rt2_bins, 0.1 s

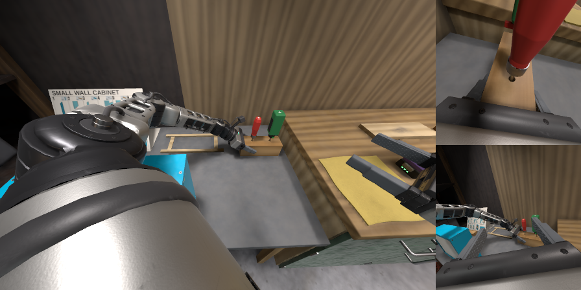R 437 23 342, 13 99 0, 99 -13 1, 96. L 549 347 44, 65 -51 -56, -62 -78 0, 70. Base. Head 50 44. Camera 94 64 542, 46 55 -70, 77 -64 0

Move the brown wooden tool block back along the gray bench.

0 128 128 128 128 128 128 31 125 130 138 129 127 125 116 128 128 128 128 128
